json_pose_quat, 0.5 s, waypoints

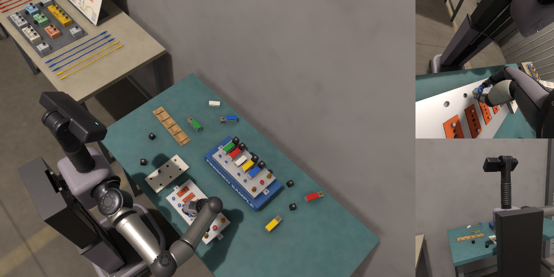R 306 -287 924, 0 1 -100, -58 81 0, 4, tips 13 27 104, 13 49 106, 6 38 53, -8 36 47. Base. Camera 65 -663 2323, 33 39 -86, 81 -59 4
{"arm": {"position": [0.306, -0.287, 0.924], "rotation": [0.002, -0.306, 0.952, 0.003], "gripper": 0.004, "thumb": [0.013, 0.027, 0.104], "index": [0.013, 0.049, 0.106], "middle": [0.006, 0.038, 0.053], "ring": [-0.008, 0.036, 0.047]}, "base": [0.000, 0.000, 0.000]}

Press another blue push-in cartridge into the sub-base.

{"arm": {"position": [0.308, -0.299, 0.910], "rotation": [0.000, -0.306, 0.952, -0.001], "gripper": 0.000, "thumb": [0.014, 0.032, 0.103], "index": [0.014, 0.044, 0.104], "middle": [0.006, 0.037, 0.055], "ring": [-0.008, 0.035, 0.049]}}
